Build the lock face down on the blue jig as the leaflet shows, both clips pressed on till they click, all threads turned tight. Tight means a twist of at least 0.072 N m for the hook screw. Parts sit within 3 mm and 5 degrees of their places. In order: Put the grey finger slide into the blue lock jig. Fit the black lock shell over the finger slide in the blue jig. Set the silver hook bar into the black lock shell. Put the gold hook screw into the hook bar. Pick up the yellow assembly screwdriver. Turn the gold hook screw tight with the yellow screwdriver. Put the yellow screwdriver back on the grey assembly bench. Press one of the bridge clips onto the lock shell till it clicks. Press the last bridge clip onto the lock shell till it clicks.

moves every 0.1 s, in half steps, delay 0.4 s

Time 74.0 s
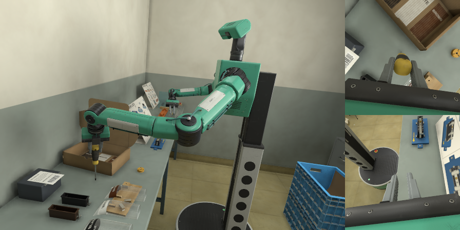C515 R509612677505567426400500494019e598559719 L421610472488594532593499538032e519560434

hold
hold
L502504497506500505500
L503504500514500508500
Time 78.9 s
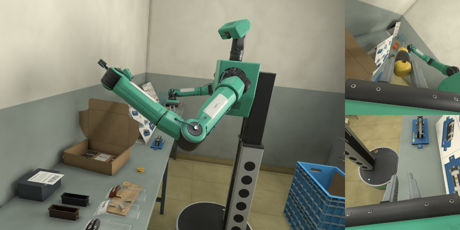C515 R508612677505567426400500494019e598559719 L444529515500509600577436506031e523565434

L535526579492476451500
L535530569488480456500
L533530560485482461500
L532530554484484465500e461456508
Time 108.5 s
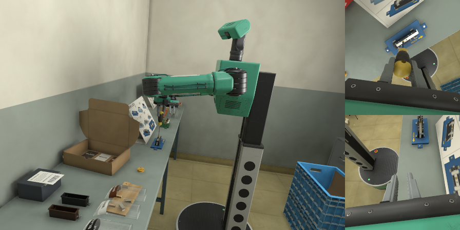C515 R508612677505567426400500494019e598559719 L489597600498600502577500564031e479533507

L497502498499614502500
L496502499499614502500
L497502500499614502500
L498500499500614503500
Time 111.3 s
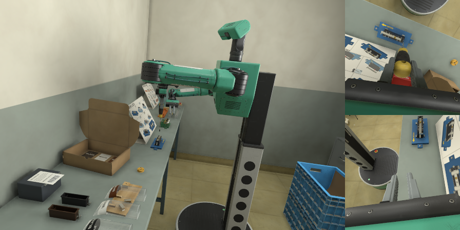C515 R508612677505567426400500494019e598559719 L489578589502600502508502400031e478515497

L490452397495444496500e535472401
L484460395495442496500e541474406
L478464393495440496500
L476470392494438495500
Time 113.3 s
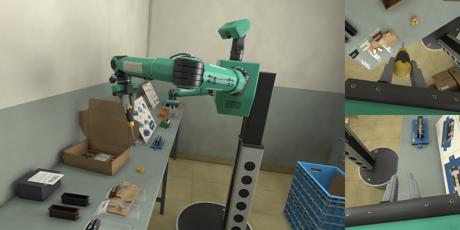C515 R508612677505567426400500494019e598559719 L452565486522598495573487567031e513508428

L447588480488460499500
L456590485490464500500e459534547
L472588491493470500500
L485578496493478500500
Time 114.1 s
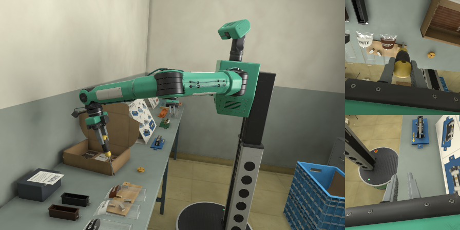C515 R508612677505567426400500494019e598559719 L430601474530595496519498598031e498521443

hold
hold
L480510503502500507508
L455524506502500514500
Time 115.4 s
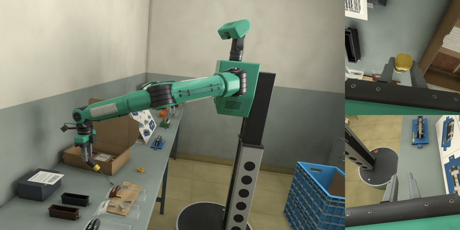C515 R508612677505567426400500494019e598559719 L408626477505600500513500599032e491536457

L493546500502500517500
L498524499501500508500
L503512500
hold
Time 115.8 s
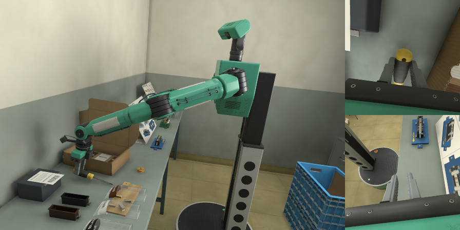C515 R508612677505567426400500494019e598559719 L399644478482598503513500599032e491548462

L504510501500500500500
hold
hold
L506506499501500498514
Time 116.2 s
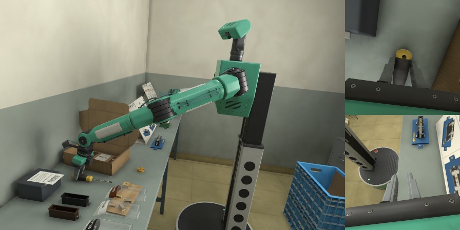C515 R509612677504567426400500494019e598559719 L397649478474597503513500599032e492551463

L504502501
L503498500500500500500
hold
hold
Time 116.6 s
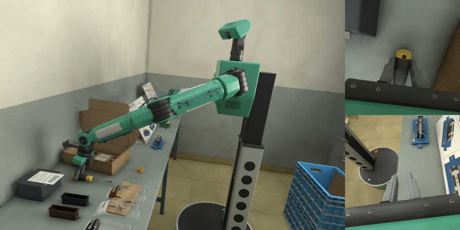C515 R509612677505567426400500494019e598559719 L397649478474596503513500599032e492551463

hold
hold
hold
L504480498500500500517
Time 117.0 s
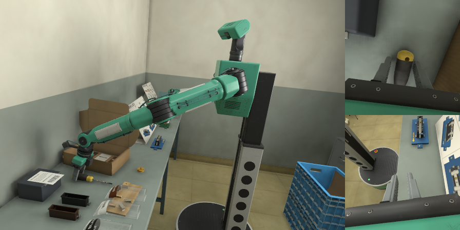C515 R508612677505567426400500494019e598559719 L397649478474597503513500599046e492551462

L508458496500502500500
L524442485502508504500
L542438477501518508500e535446417
L565444461503528512500e558448396
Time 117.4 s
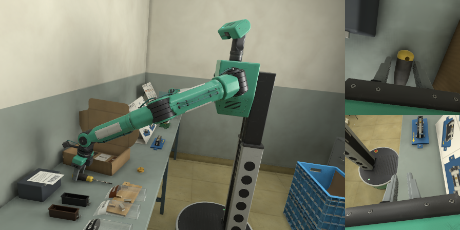C515 R508612677505567426400500494019e598559719 L397649478474597503513500599046e492551462

L579456455507538518500e579462389
L583472453508544519500
L580480457510546520500
L571488463510542517500
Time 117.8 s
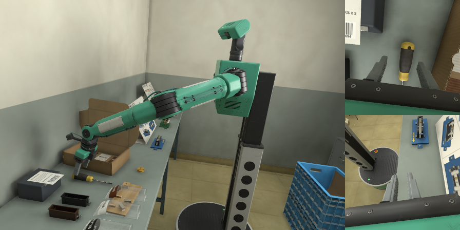C515 R508612677505567426400500494019e598559719 L403637475470595506522501597063e497542449

L563494467511536516500
L555498474510532513500
L551498476510530510500
L547496478510530510500
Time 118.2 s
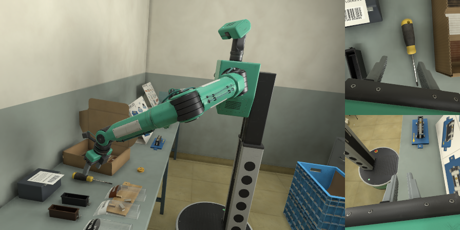C515 R509612677505567426400500494019e598559719 L420631465462590523551500586063e515535427

L548498476510528510500
L551498476511528508500
L554498475511530508500
L559500472513532510500
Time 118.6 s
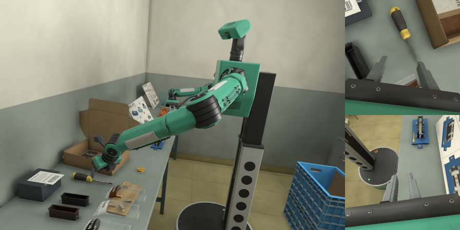C515 R508612677505567426400500494019e598559719 L431630460461584538570500572063e529536418

L566504469516534509500
L575508464517538508500
L582516461517538508500
L577524461515532506500
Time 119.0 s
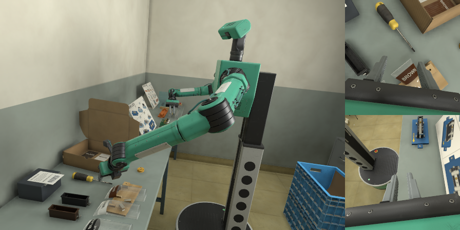C515 R508612677505567426400500494019e598559719 L442630454465577553583500555063e538537413

L568532466512526504500
L544534478506516502500
L523534490
L510522497
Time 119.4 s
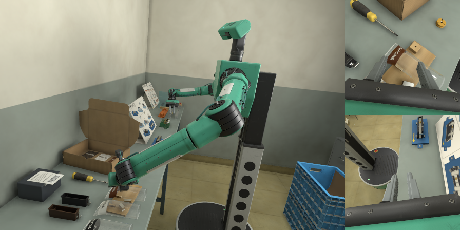C515 R508612677505567426400500494019e598559719 L458633446477568570595500532063e545539411

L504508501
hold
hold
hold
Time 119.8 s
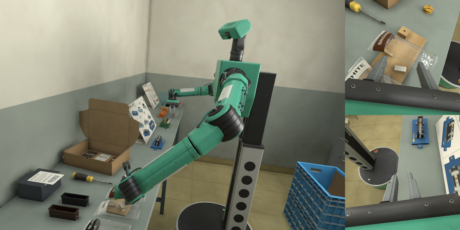C515 R508612677505567426400500494019e598559719 L466641442482564574597501523063e545544412

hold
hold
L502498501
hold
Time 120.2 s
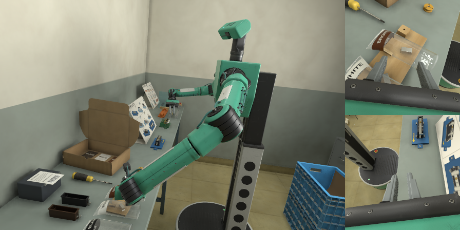C515 R508612677505567426400500494019e598559719 L466641442482565574597501523063e545544412

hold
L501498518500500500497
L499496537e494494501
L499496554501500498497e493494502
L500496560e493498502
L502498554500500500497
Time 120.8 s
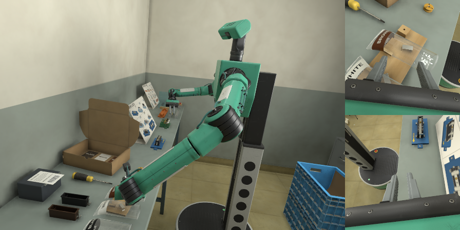C515 R508612677505567426400500494019e598559719 L466641442482565574597501523063e545544412

L501496538
L500498520500500500497
hold
L502500501500500500497
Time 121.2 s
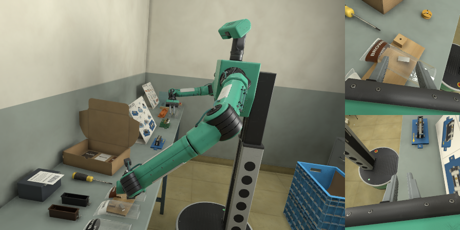C515 R508612677505567426400500494019e598559719 L465640453483565574597499523057e544543412

hold
hold
L503508500502500501497
L503518500
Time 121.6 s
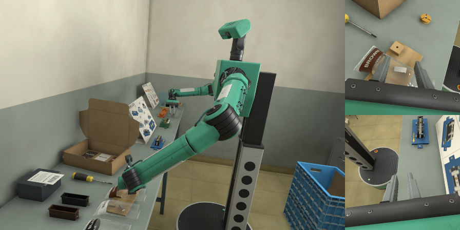C515 R508612677505567426400500494019e598559719 L465640458483565574597499523051e544543412

L500524500500500500497
L500522500
L503514500500500500497
L503506500
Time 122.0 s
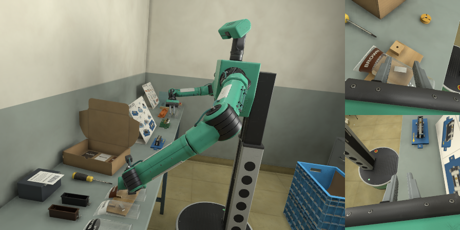C515 R508612677505567426400500494019e598559719 L465641458483564574597500523045e544543413

hold
hold
hold
L502498501500500500461
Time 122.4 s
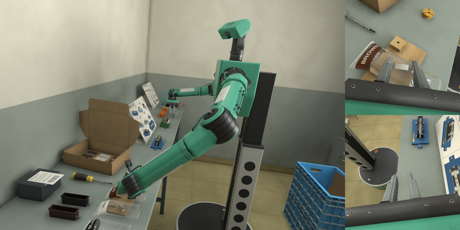C515 R508612677505567426400500494019e598559719 L465646458483564575597499523039e542547414

hold
hold
hold
hold
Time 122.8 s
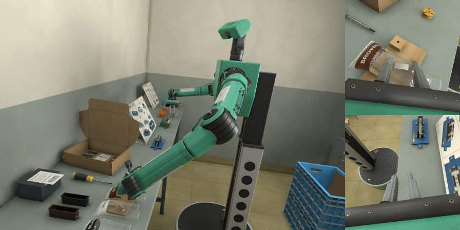C515 R508612677505567426400500494019e598559719 L465646458483564575597500523029e542547414

hold
L507480508
L514462518
L528452536
L542454554500502500500
L553456570500506500500
L559456582502508501500
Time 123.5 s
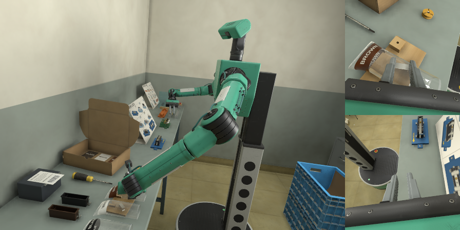C515 R508612677505567426400500494019e598559719 L465645458483564575597499523028e543546414

L560456586502508501500
L562460587501508498500
L558462592501508498500
L553466595502508501500
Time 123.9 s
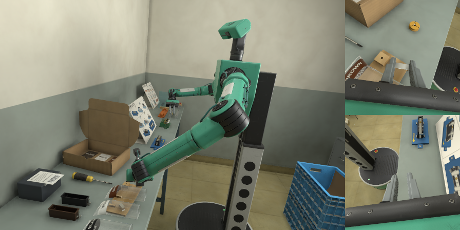C515 R509612677505567426400500494019e598559719 L473636469484565575598500521028e549537410

L547474601502510501500
L539482605500510500500
L531490609500510500500e457528517
L524494611502510501500e444534525
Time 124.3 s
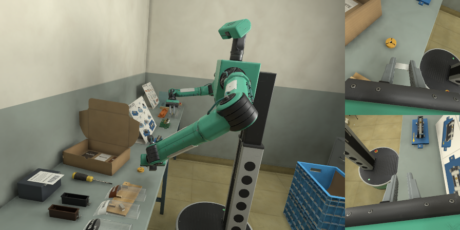C515 R509612677505567426400500494019e598559719 L486627488488565576599499516028e552532408

L521496611502510501500
L522498610500510500500
L521498611500510500500
L521498611500510500500
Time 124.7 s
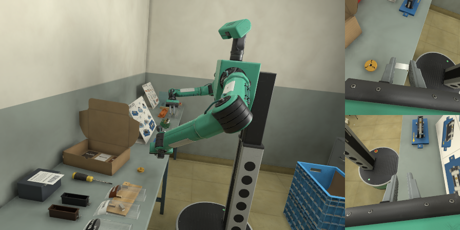C515 R509612677505567426400500494019e598559719 L494623511493564576600500509028e548535410

L520500610500510500500
L520500610500508500500e423542569
L517500610500508500500
L512500610500508500500
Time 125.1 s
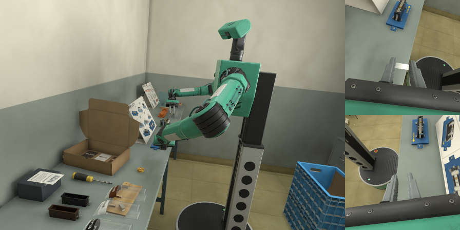C515 R508612677505567426400500494019e598559719 L498623535499564577600500501028e533544418

L498506609500508500500
L482510607500508500500
L467516600500506500500e441532598
L456520592502506501500e446520595
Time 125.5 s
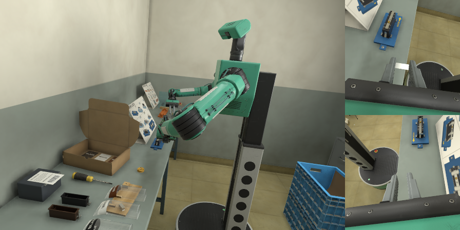C515 R508612677505567426400500494019e598559719 L502623559505564577600500494028e517554432

L453524575
L457526560499504502500
L471530538
L484532521
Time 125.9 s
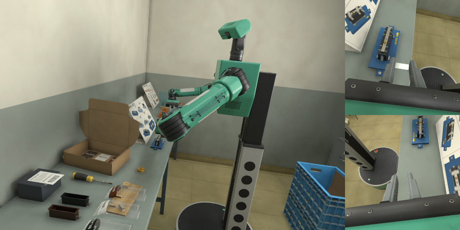C515 R508612677505567426400500494019e598559719 L499626583510564576599499488028e505564452

L492524507
hold
L502500497
L502500497
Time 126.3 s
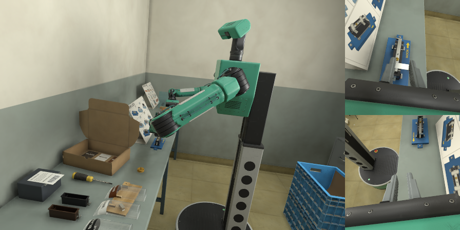C515 R508612678505567426400500494019e598559719 L490632597512564576599500485028e498567467

hold
hold
hold
hold
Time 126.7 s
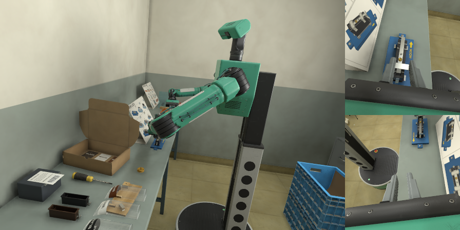C515 R508612677505567426400500494019e598559719 L489635598511564576599500485028e498569469

L502498497
L504498495
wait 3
L497502500501500498500
L493508502502498497500
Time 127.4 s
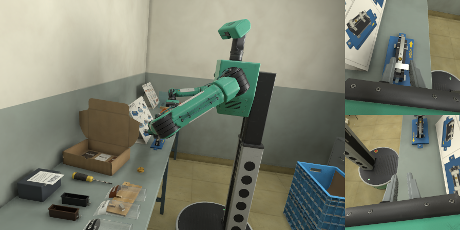C515 R508612677505567426400500494019e598559719 L489635598511564576599500485028e499569469

L496514502
L500514500
L501508498
L501504498
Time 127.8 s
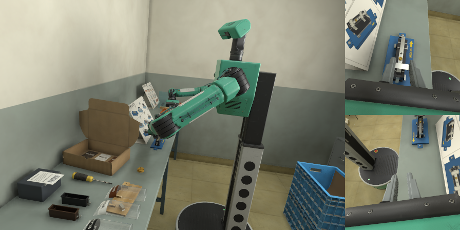C515 R508612677505567426400500494019e598559719 L488636598512564576599499485028e499570469

hold
hold
hold
L504498498
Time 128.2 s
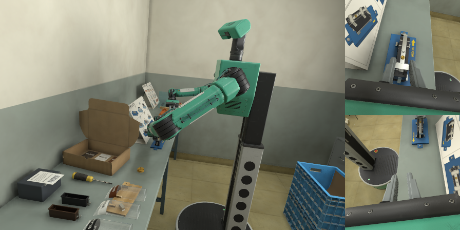C515 R508612677505567426400500494019e598559719 L488638598512563576599499486028e500571470

L504500498
L503502500
L503504500
L501506498
L502508497
L502510497
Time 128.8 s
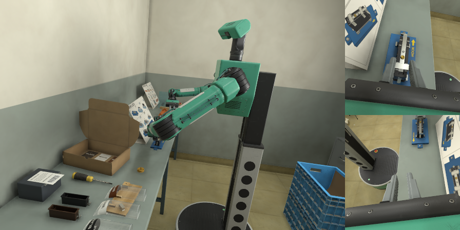C515 R508612677505567426400500494019e598559719 L488639598512563576599499486028e500572470

L502514497
hold
hold
L502508497
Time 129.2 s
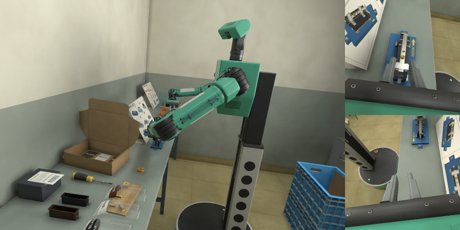C515 R509612677505567426400500494019e598559719 L488640598511563577599499486028e500572470

L502502497
L502498497
L502492497
hold
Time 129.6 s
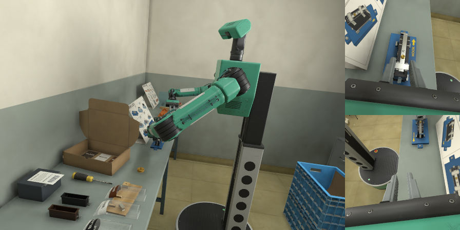C515 R509612677505567426400500494019e598559719 L488640598511563577599499486028e500573470

hold
L503496500
hold
hold
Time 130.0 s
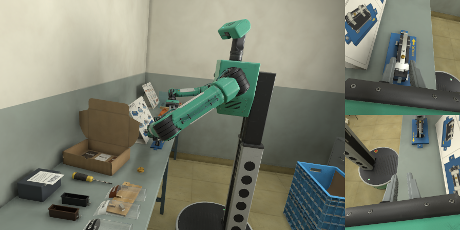C515 R508612678505567426400500494019e598559719 L488639598512563576599499486028e500572470

L503500500
L503502500
hold
L502500497
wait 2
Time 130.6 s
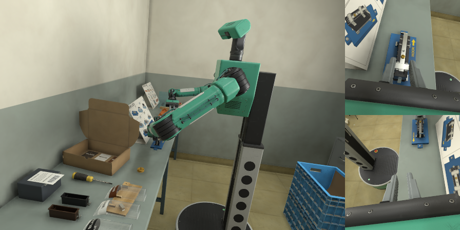C515 R508612677505567426400500494019e598559719 L488639598512563576599499486028e500572470

L503498500500500500510
hold
hold
hold
hold
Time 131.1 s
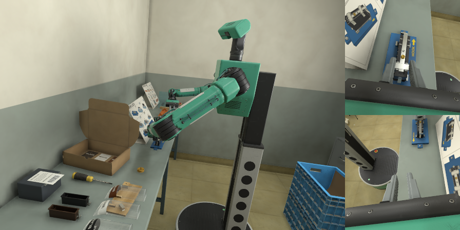C515 R508612677505567426400500494019e598559719 L488640598512563576599499486029e500572471

hold
L508482486500498500500
L516468475503496500500
L527464458508492496500e515484446
L537470441513488492500e533490427
L542472424520480490500e554496408
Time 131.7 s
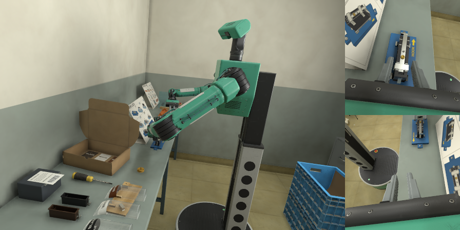C515 R508612677505567426400500494019e598559719 L488639598512563576599499486038e500572471

L544474415523474490500
L538478413524470488500
L527480415523470490500e581494413
L513486422522470491500e588504426
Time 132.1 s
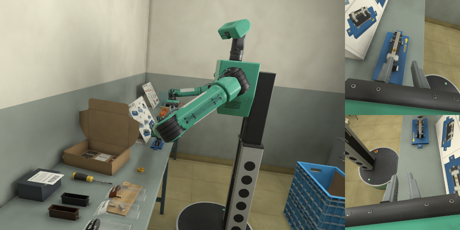C515 R508612677505567426400500494019e598559719 L494632588508558581600496493038e503569459

L505490431519472492500e606524440
L499492439516474492500
L495494441515474494500
L490496437514470495500
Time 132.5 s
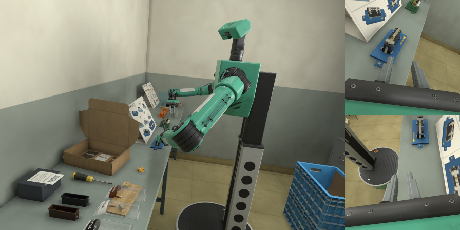C515 R509612677505567426400500494019e598559719 L500628570493544590598487514038e520568439

L486496432514466495500e618526479
L483498422513460492500e622522484
L481498413513454492500e632522494
L478498403513450492500e641522506
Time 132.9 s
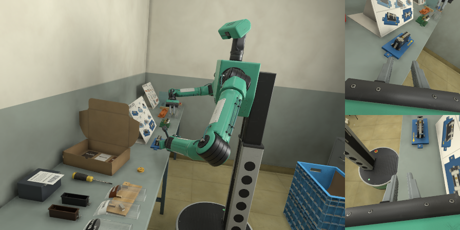C515 R509612677505567426400500494019e598559719 L499627556477534591593479531038e544574427

L475498394512444491500
L476502386507438490500
L476504382503436490500
L476502379500436487500
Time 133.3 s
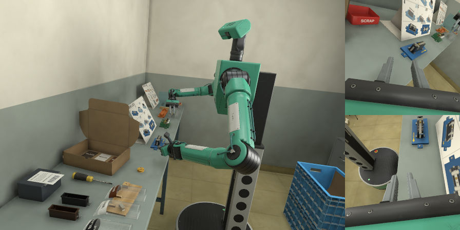C515 R508612677505567426400500494019e598559719 L495626539452528583578471555038e570578423

L477504378495436486500
L479504379492438487500
L477506378491440486500
L476506379489444484500
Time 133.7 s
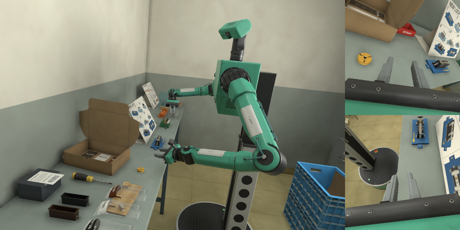C515 R509612677504567426400500494019e598559719 L490626514423531556545463582038e597580427

L472508381486446482500
L465512383487448480500e457504490
L457512387486452479500e449512494
L456514392486456479500e440514497
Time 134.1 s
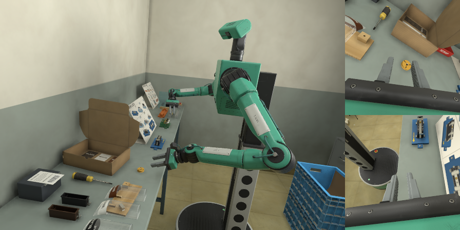C515 R509612677505567426400500494019e598559719 L485628488411542517502466594038e605577427

L453516397486460479500e432514497
L450516400487466480500e433514499
L451514403489470482500
L458516410489474484500
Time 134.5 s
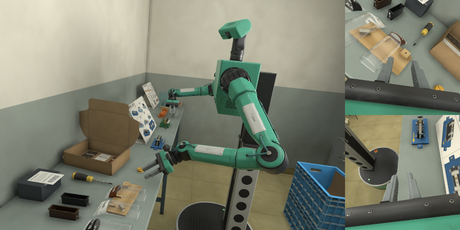C515 R508612677505567426400500494019e598559719 L476631461421556477460481590038e594577424

L463518422492480487500
L472520441496488492500
L482524461498494496500
L491524478498496499500
